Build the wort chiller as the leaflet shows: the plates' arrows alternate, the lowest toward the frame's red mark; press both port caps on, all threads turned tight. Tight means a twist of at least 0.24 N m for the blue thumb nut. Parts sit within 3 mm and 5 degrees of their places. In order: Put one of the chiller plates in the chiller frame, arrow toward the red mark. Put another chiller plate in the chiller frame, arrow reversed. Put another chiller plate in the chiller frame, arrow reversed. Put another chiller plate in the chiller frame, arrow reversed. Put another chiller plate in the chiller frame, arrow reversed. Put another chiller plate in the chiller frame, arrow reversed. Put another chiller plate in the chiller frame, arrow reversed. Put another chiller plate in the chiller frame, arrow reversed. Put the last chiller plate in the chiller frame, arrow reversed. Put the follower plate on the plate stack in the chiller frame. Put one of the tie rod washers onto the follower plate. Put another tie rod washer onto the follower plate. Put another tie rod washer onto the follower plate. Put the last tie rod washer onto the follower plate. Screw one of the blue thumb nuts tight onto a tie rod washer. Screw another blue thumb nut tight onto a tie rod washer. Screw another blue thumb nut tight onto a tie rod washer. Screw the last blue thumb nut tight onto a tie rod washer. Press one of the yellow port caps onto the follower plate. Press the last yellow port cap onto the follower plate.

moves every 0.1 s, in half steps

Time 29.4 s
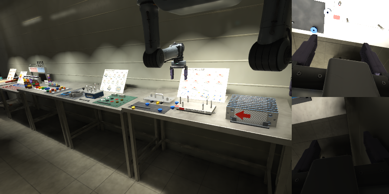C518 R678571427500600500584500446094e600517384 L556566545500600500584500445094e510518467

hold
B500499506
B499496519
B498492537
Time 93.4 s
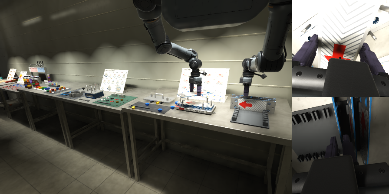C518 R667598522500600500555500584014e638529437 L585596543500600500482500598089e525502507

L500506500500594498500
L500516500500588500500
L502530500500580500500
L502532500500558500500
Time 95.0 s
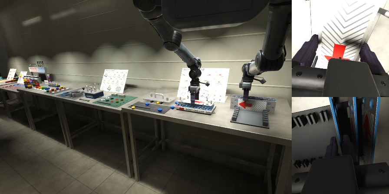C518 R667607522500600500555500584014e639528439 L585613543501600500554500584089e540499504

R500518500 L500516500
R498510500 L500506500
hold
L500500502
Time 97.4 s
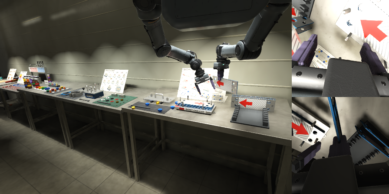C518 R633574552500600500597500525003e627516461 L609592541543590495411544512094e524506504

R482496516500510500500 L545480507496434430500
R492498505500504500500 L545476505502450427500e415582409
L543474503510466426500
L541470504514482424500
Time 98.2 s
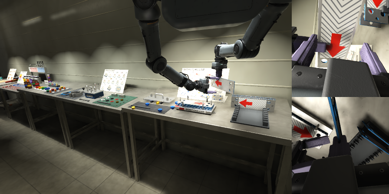C518 R631574553500600500598500522003e626515463 L625581542597509522492600498094e513526482

L512486499507500473500
L506494499503500488500
L502498498
hold
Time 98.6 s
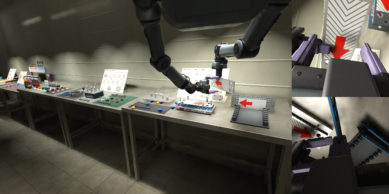C518 R632574553500600500598500522003e626515463 L626579542597500523500600500094e519525483

hold
L502502500
L506502499
L514502502502500498500
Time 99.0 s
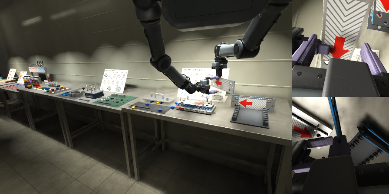C518 R631574553500600500598500522003e626515463 L627580542597500522500600500094e520525483

L523502504
L533500504
L533500506
L527500507
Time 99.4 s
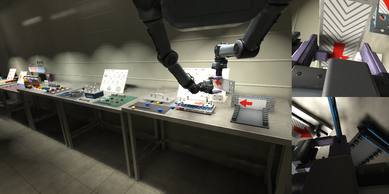C518 R632574553500600500598500522003e626515463 L633580543597499522501600501094e530520486

L519500506
hold
hold
hold
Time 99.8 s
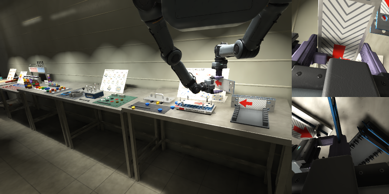C518 R631574553500600500598500522003e626515463 L635580544597499522501600501094e535517487

L500500500500500500487
hold
hold
hold
hold
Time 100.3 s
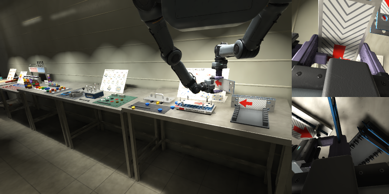C518 R631574553500600500598500522003e626515463 L635580544597499522501600501089e535517487

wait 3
R500498500500502500511
hold
L500500500500500500500
hold
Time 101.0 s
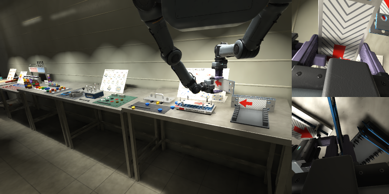C518 R631574553500600500598500521014e626515463 L635580543598499522501600501089e535517487

hold
hold
R500492500
R500474500
R500462500 L500500502
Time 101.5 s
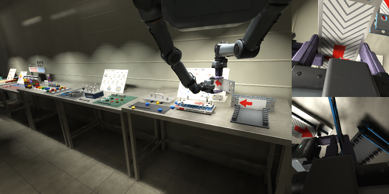C518 R631571553500600500598500521014e626515463 L635580543597499522501600501089e535517487

R500460500 L498500502500500502500
R506474497498496500500 L492506499497496508500
R511496493498492500500 L474512501494492517500e428546466
R517510488500490500500 L458512503494488523500
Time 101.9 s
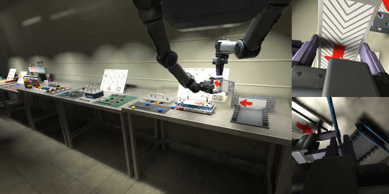C518 R633566553500600500597500524014e627515463 L633582544597506525494600498089e527523483

R526516483500486500500 L447514508493482527500
R538524478500480500500 L437518509488472534500
R545530471500476500500 L431520510484466538500
R551532466500472500500 L420524509479462543500e443522438
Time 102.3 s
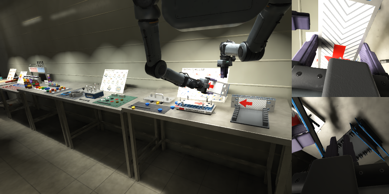C518 R640571548500600500593500538014e630519458 L619586545585533541470594486089e511532468

R564542461500464500500 L401528511469450548500
R579550453500456500500 L388530508460442553500
R587556446500452500500 L393530500450444554500
R587558448500454500500 L413526498443454553500
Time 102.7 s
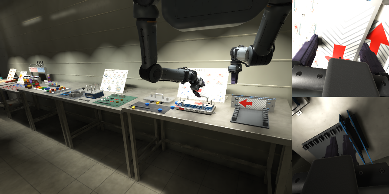C518 R657581538500600500576500565014e635523450 L595593546545574550452568445089e505535458

R579562453500458500500 L443522494441472549500e570488532
R564562461500464500500 L471522489441486545500e592478548
R541556473500476500500 L489528487444494538500
R523544487502488500500 L495532491453500531500
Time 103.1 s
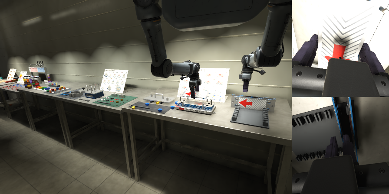C518 R671595529500600499556501583014e642525446 L586599544510598516447519417089e522531468

R508524497 L499526492468502520500
R502510498500500498500 L501516494483500510500
L500508496492500505500
hold
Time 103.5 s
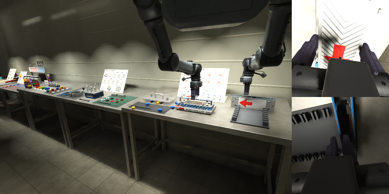C518 R671598529500600500555500584014e643524445 L586603543500600500445500416089e530526475

hold
hold
hold
R500504502 L500502502502500500500
R500508502500498502500 L500508502
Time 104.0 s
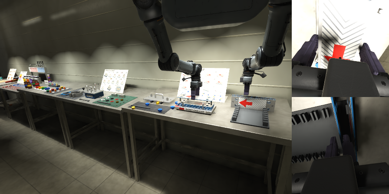C518 R672599529500600500555500584014e643524446 L586604543500600500445500416089e530526475

R500518500 L500522500
R500532500 L502534500
R500538500 L500538500
R500536500500500500486 L500534502502500500510
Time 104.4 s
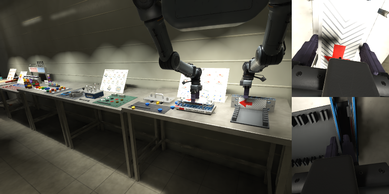C518 R672605529499600500554500584014e644523447 L586610543500600500445500416089e531524477

R498528500 L500522500
R500518500 L500512500
R500508502
hold
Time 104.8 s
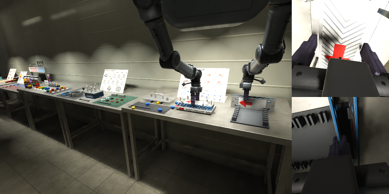C518 R672609529499600500554501584003e645522449 L586613543500600501445501416094e532523478

hold
L500500500
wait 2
R498488500 L500488500
R498472500e487512487 L502472500500502500500
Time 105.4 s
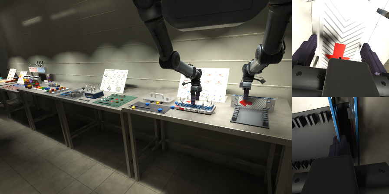C518 R671607529499600500554500584003e645522449 L586611543500600501445501416094e532524478

R500446500 L508450501508506495500
R500424500 L521434506519512486500
R500410500 L539438506533522472500
R494410505500504500500 L555450508546532461500
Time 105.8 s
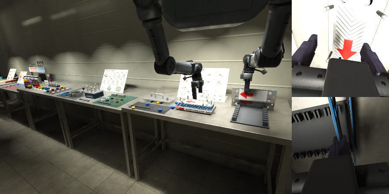C518 R671590529500600500555500584003e641525445 L592598544516597519437525426094e524529470

R475424515500514500500 L567460505553538450500
R455442527498524500500 L573464504552542442500e448522449
R431460546498538500500 L576464500549542436500
R414474558500548500500 L576462498545542431500
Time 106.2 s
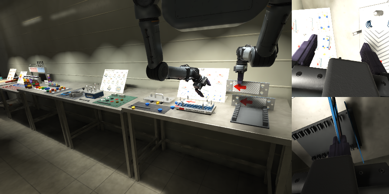C518 R659579536499600500572501569003e636525448 L608590544562568539442573465094e514534460

R404480561500552500500 L572462494538542429500
R406482559500552500500 L566462493532540428500e515484549
R419484553500546500500 L557464492523532435500e535476564
R431486546500540500500 L547468491516524444500
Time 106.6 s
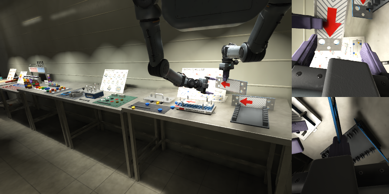C518 R642576547499600500591501541003e630519458 L621584543592525529476597493094e516531469

R442488537500532500500 L536476494511518456500
R457490527500524500500 L522482498507510471500
R474494515500514500500 L510488501504504483500
R489498505500506500500
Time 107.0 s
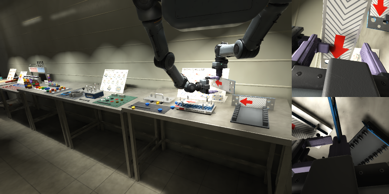C518 R632574553499600500597501523003e626515463 L626579542598501522499600500094e525523483

L500500500502500498500
hold
hold
hold
L502500500
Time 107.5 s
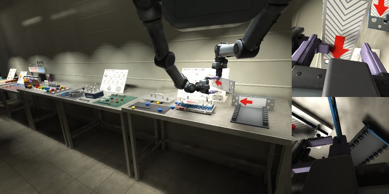C518 R632574554499600500598501522003e626515463 L626580542598500522500600501094e526523484

L506500499498500500500
L516500500
L525500503
L533498504
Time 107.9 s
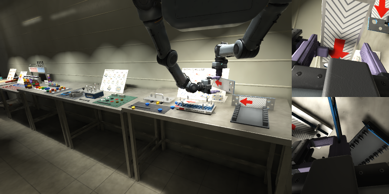C518 R632574554499600500598501522003e626515463 L630579542598500522500600500094e529520486

L535500506
L527502507e540474512
L517500506e520488502
L506500501e510494499
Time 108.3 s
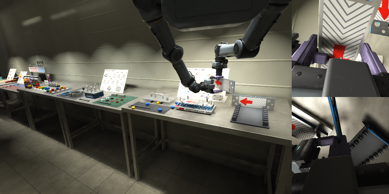C518 R632574554499600500598501522003e626515463 L635579543598500522500600500094e538515488

Le504498500
hold
L500502500500500500487
hold
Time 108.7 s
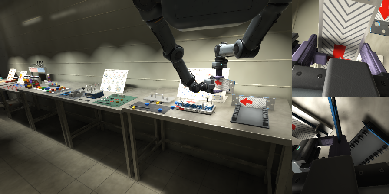C518 R632574554499600500598501522003e626515463 L635580544598500522500600500094e539514489

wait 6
R500500500500500500511
hold
hold
hold
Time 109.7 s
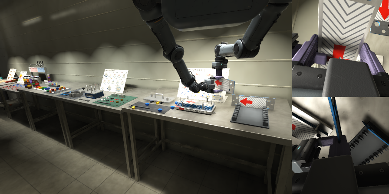C518 R632574554499600500597501522003e626515463 L635580544598500522500600500089e539514489

hold
hold
R500490500
R500472500
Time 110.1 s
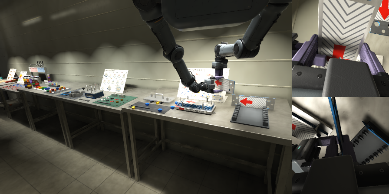C518 R632573554499600500597501522014e626515463 L635580544598500522500600500089e539514489

R500460500
R500462500 L498500500500498502500e477516494
R508476497500496500500 L488506497497498510500e446538482
R517498492500492500500 L464514500494500521500e415556463
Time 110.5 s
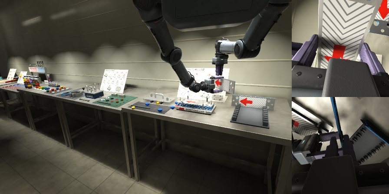C518 R632565553499600500597501523014e626515463 L634580543597504523497600499089e533518486

R527514489500488500500 L448516502493502529500e408556454
R542526483500478500500 L430520502490502539500
R560534475500470500500 L416524503489500549500
R571544470498464500500 L402530503489502560500
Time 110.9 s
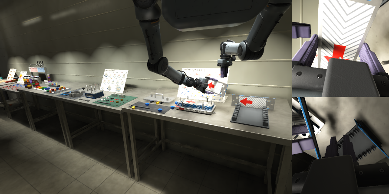C518 R642570550499600500592501538014e630518460 L619585544592534521467594492089e513529477

R585550466500458500500 L389534500485508568500
R596554463500452500500 L385532499488520574500
R600558459500450498500 L399530495492540575500e491456582
R593556463502454498500 L423524495498556575500
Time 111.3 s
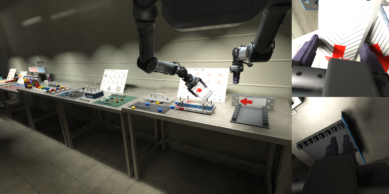C518 R661582541499600499573501568014e638520455 L595593543562578505422562495089e502524486

R579556469500464500500 L449514496506570570500
R558556477500472500500 L468506500513578565500
R539552486502482500500 L480500504521584558500
R523542489500490500500 L486498504523588546500
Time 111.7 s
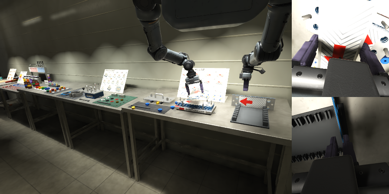C518 R674593537500600500557501582014e646519454 L587595542521597491411523540089e519509503

R509524495 L492498505521592528500
R500510502 L496496504513596513500
L498498502507596505500
L500500502502596500500
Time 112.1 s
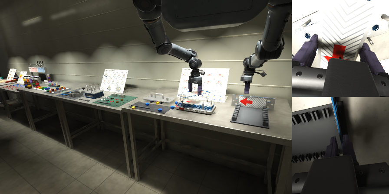C518 R676598536499600500555501584014e647517455 L585595543499600500467500594089e526502507

L502504502500594500500
L500510502500590500500
L500524500500584500500
L500532500500568500500
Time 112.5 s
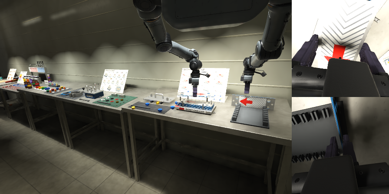C518 R676598536500600500555501584014e647518455 L585598543499600501534500594089e527499509

L502528498500544500500
L502516500500522498500e514494500
L500506502500508500500
L500500502500502500500
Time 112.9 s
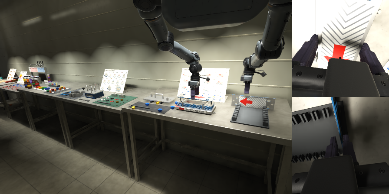C518 R676598536499600500555501584014e647517455 L585603543499600501554500584089e531498508

hold
hold
R500502498502498500500 L500502500498500500500
R500508498 L500506498
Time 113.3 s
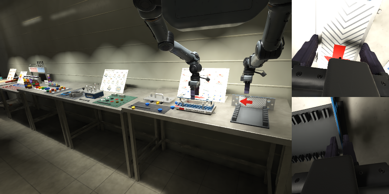C518 R676598536500600500554500584014e647518454 L585603543499600500554501584089e531498508

R500520496500498498500 L500516498498500498500e518498498
R500530500 L498528498496500498500e533496490
R500538500 L500534500498500500500e546500479
R502536500500500500486 L500536498500500500510e553508470
